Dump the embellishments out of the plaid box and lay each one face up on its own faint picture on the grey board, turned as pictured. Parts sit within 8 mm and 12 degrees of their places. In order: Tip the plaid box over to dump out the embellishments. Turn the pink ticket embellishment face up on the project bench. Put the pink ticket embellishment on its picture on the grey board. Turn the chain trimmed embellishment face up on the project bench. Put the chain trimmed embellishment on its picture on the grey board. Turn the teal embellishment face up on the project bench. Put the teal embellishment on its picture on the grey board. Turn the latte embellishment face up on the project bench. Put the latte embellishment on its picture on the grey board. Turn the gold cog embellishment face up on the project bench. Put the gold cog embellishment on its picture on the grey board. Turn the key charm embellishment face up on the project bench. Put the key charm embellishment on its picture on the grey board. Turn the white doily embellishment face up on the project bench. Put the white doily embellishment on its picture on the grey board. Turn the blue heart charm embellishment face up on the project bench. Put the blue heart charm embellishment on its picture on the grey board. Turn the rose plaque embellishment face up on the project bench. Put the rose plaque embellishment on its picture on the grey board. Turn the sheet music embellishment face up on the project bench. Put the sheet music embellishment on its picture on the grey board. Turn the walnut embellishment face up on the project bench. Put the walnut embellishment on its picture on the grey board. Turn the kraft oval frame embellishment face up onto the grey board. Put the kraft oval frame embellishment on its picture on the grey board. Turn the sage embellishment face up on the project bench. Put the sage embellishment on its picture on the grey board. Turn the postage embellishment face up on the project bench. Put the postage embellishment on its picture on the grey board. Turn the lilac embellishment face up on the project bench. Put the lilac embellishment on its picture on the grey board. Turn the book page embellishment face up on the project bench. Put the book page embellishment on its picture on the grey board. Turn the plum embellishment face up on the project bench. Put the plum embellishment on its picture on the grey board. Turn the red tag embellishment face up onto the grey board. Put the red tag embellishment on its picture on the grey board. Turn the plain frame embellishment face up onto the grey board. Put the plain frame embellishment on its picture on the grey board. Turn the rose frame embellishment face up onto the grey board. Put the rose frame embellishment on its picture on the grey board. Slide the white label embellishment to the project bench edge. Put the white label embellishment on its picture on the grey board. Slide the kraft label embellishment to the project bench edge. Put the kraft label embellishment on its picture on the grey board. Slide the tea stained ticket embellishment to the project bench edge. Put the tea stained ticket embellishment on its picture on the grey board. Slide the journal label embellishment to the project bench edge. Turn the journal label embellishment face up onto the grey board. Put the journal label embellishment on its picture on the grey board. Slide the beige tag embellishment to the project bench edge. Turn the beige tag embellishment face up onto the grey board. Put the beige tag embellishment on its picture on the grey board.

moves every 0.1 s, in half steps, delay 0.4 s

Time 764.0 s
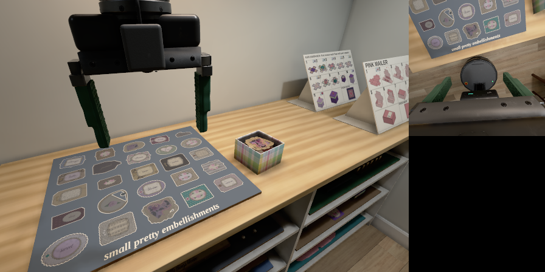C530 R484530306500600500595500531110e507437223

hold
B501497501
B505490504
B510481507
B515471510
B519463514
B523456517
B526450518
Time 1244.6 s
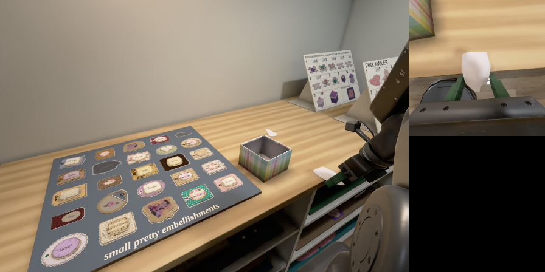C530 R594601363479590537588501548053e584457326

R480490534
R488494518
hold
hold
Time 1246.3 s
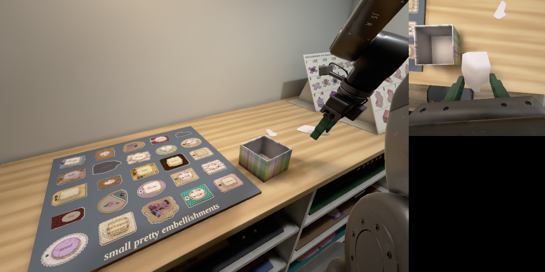C530 R577566379484597517573500568053e557444310

R417500545479452454500
R423500543485454450500
R428500540490456449500
R431500537494458448500
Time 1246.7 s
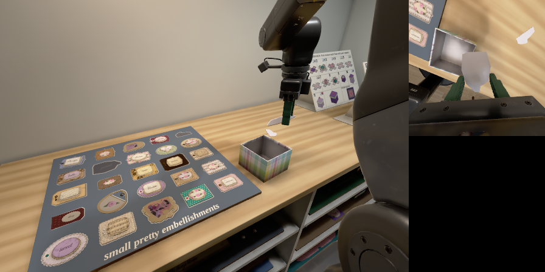C530 R557564391514599494539500592053e543449322

R433500536498460445500
R435500536502462446500
R439502535506462447500
R441508534510462446500
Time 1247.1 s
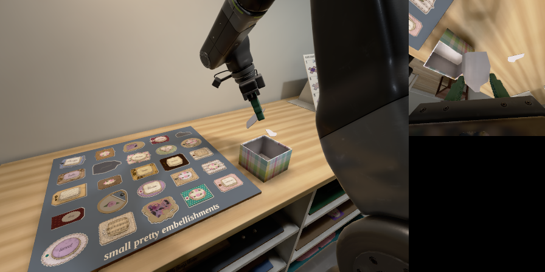C530 R540564401553585497506500600053e524458332

R441518534515462446500
R441540534517464448500
R446560531519466454500
R464576522515476469500
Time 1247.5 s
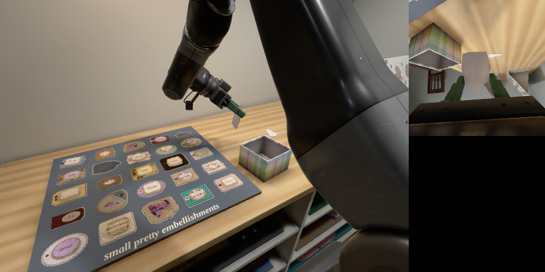C530 R527564408579560516480500598053e510467336

R484578509509488485500
R494558502505494495500
R495532497501498498516
R499512496
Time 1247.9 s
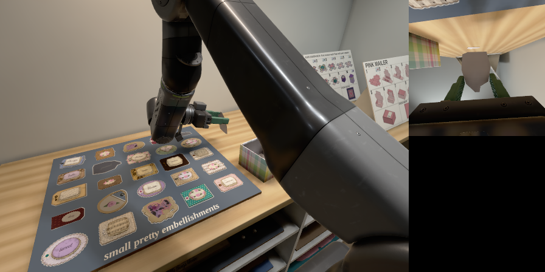C530 R514575415587524543455500589053e494485343

hold
hold
R502498499499500504500
R501492498493500514500
